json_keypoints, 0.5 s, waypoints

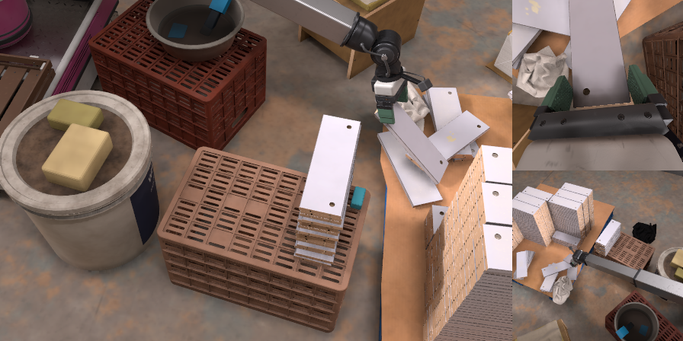R 153 1261 344, 19 30 -94, 94 -34 8, 89. Camera 1223 1069 1455, -58 -10 -81, -17 99 0
{"arm": {"points": [130.2, 1225.0, 456.1, 102.2, 1279.4, 339.4, 204.4, 1241.9, 348.4]}}

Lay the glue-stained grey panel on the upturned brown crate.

{"arm": {"points": [129.6, 1224.9, 456.0, 108.0, 1276.0, 339.5, 196.9, 1243.5, 347.5]}}
